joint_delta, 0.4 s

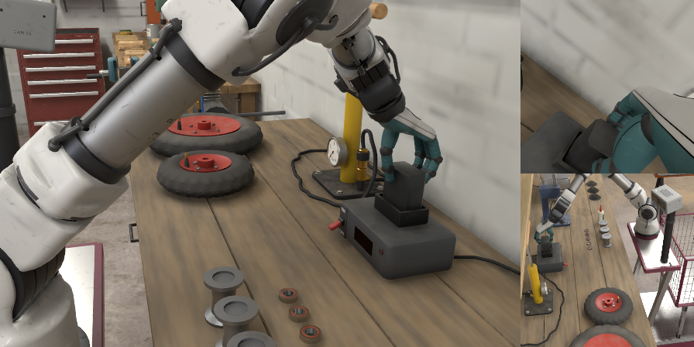R joints -158 -43 -117 98 -81 47 72, 913 107 151, 0 0 -100, 100 6 0, 37, tips 14 21 124, 20 73 125, 4 73 126, -13 73 122. Camera 418 -673 491, 26 90 -36, 96 -27 1

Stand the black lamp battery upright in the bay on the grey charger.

R505487510504481508512485t500522494i500486497m500492498r501496499
